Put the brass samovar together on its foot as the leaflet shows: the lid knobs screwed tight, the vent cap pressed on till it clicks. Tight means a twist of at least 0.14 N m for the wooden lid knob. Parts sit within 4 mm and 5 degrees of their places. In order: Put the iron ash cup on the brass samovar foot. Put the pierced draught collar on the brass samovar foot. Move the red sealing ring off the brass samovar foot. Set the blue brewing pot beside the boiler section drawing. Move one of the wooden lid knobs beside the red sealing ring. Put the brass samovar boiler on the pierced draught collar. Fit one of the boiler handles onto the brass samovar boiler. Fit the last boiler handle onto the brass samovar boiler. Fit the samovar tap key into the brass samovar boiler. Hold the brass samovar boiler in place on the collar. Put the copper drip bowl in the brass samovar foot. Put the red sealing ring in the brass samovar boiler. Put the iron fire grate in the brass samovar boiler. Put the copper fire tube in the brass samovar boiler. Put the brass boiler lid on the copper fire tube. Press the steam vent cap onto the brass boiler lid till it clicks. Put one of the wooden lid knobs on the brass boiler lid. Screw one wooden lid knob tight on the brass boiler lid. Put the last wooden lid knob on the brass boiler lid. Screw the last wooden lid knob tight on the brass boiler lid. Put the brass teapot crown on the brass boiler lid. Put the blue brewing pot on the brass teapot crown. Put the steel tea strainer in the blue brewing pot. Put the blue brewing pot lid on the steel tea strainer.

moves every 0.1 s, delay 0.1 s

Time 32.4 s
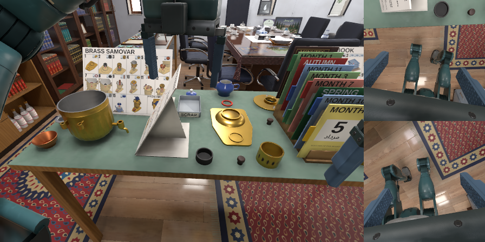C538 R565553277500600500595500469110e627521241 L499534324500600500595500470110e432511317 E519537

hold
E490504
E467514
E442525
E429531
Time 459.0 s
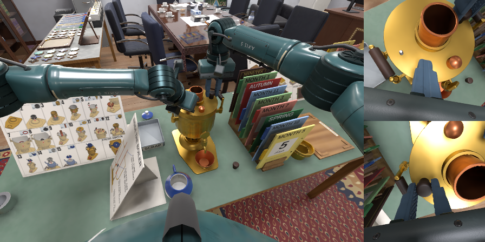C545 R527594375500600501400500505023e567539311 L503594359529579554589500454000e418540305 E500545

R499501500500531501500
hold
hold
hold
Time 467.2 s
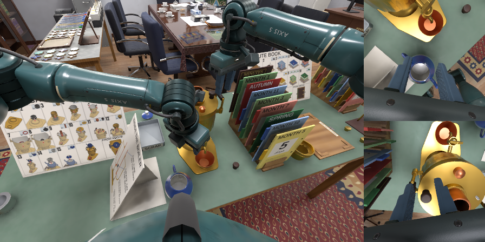C546 R534581361500600501424500435032e585533306 L506605317511598516573503432040e426538308 E500545

R508495485499481500500 L501520457489508508500
R508495485500481500500 L501517463491507508500
R508495485500481500500 L501512473493505506500
R508495485500481500500 L501507483496503503500
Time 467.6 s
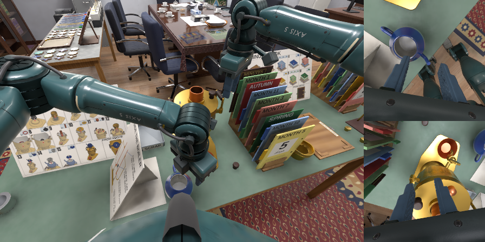C546 R537579356500600501442500418032e590533304 L506611302502600503566501425047e432541309 E500545

R508496485499481500500 L500503493498501501500
R508495485499481500500 L500501498499500501505
R509495485500481500500
R508495485500481500500
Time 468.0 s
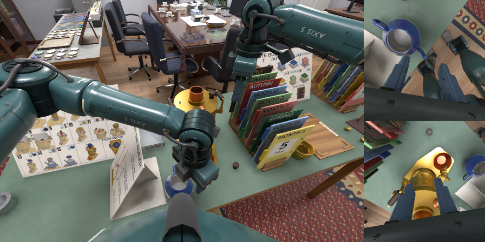C546 R541577349500600500468500405032e596532301 L507613299500600500565500424051e434543309 E500545

R508495485500481500500 L500500500500500500497
R508495485500481500500e512495491
R508496485499481500500
R508496485499481499500
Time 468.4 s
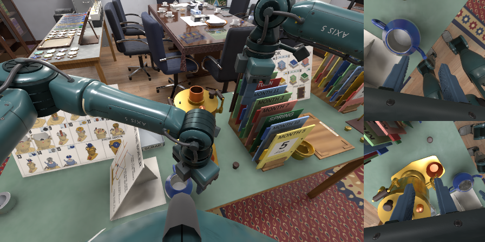C546 R545574342500600500499500400032e603531297 L507612299500600500565500424049e434542309 E500545

R508495485500481500500
R508495484500481500500
R509495484500481500500
R509495485499481500500
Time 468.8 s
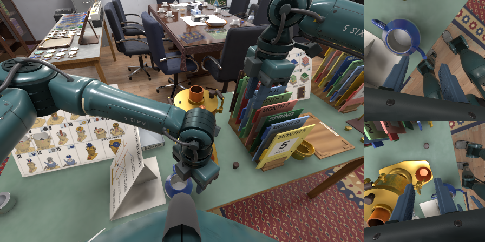C546 R548572335500600501528501404032e608531293 L507612299500600500565500424049e434542309 E500545

R508495485499481500500
R508495485500481500500
R508496485500481500500
R508496485500481500500
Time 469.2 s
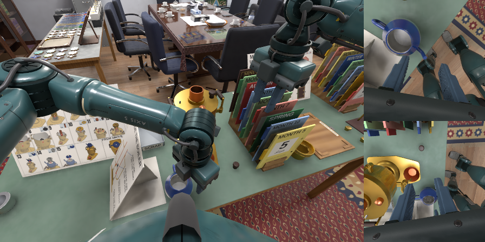C546 R552570330500600500551501414032e612531289 L507612299500600500565500424049e434542309 E500545

R508495485500481500500
R508495485499481500500
R508495485499481500500
R508495485500481500500
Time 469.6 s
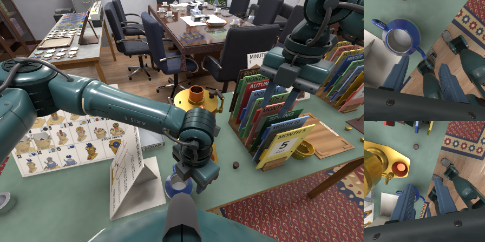C546 R555568323500600500575500434032e617532284 L507612299500600500565500424049e434542309 E500545

R509495485500481500500
R508495485500481500500
R508496485500481499500e509498488
R508496485500482499500e508497488
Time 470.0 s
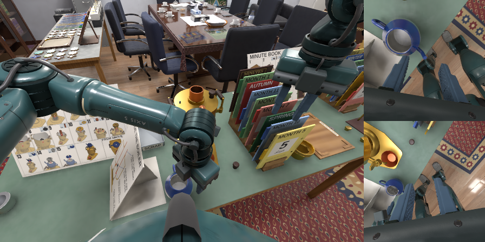C546 R559566316500600501591500458032e621532279 L507612299500600500565500424049e434542309 E500545

R508495484499482500500
R508495485499481500500
R508495485500481500500
R508495486500482500500
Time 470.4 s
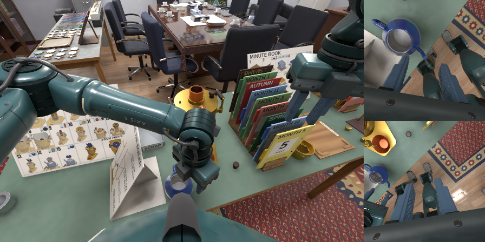C546 R563564310500600500599500485032e624532274 L507612299500600500565500424049e434542309 E500545

R507496488500485500500
R505498491500489500500
hold
hold
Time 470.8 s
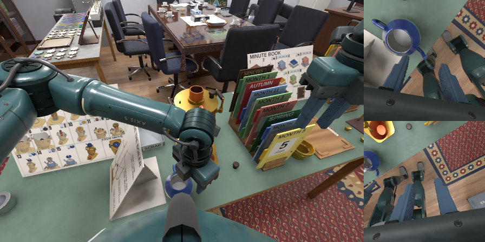C546 R565563306500600501600500501032e626532271 L507612299500600500565500424049e434542309 E500545

R500499500499500500500
hold
R500500500500500500500
hold
B500497500
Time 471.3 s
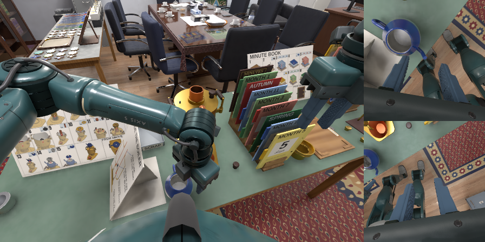C546 R565562306500600500600500502032e626532271 L507612299500600500565500424049e434542309 E500545

B502492500
B505486500
B507481500
B508476500
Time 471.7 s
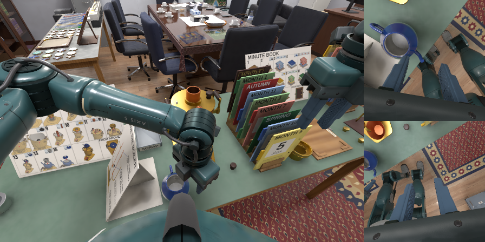C545 R565562306500600500600500502032e625532271 L507612299500600500565500424049e434542309 E500545

B509472500
L500500500 B510468499
B511466499
B511464500
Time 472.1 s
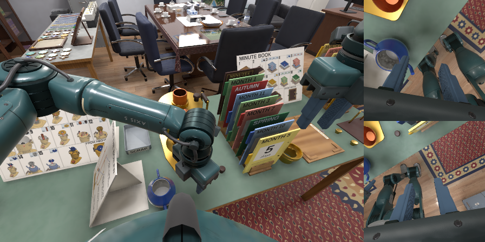C546 R565562306500600500600500502032e624532270 L507612299500600500565500424049e433542308 E500545

B511464500
B512464500
B512465499
B511467499
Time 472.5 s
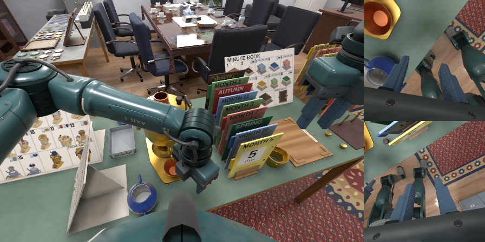C545 R565562306500600500600500502032e624532270 L506612299500600500565500424049e432542308 E500545

B509470500
B508474500
B507478500
B505483500
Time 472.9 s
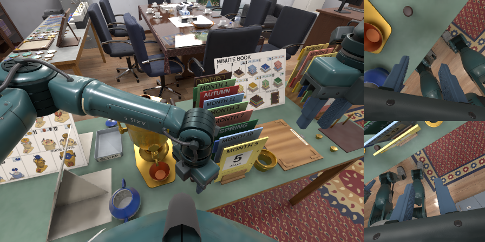C546 R565562306500600500600500502032e625532271 L506612299500600500565500424049e433542309 E500545

B503489500
B502495500
hold
hold
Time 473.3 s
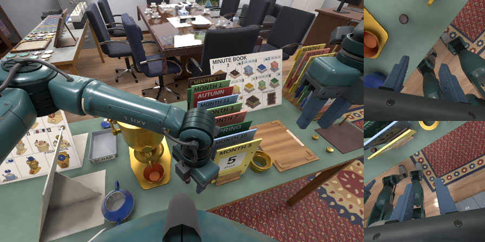C546 R565562306500600500600500502032e626532271 L506612299500600500565500424049e434542309 E500545

hold
R500500500
hold
hold
L500504503
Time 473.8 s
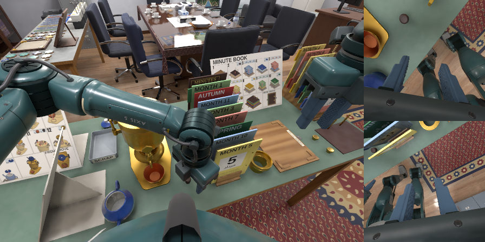C546 R565562306500600500600500502032e626532271 L506612299500600500565500424049e434542309 E500545

L500509508
L499518515
L499526521
L499533526
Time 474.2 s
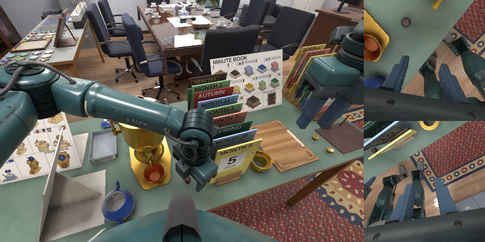C546 R565562306500600500600500502032e626532271 L506618304500600500565500424049e434546309 E500545

L499536529
L499534528
L499529524
L500520517
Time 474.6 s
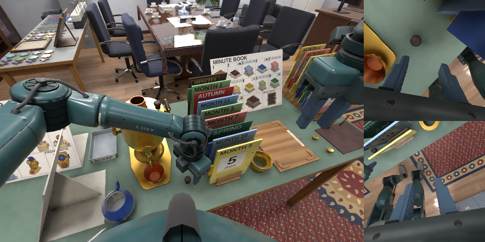C546 R565562306500600500600500502032e626532271 L506631314499600499565500424049e435552308 E500545

L499513510
L500506505
hold
hold
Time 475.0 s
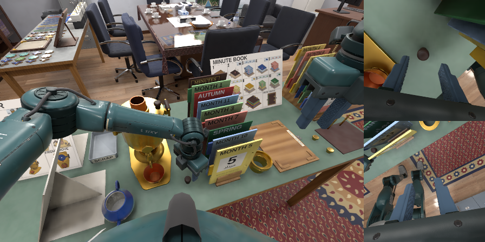C546 R565562306500600500600500502032e626532271 L505637319500600500565500424049e437556308 E500545

hold
L499504500
L498509500
L497516499
L497520499
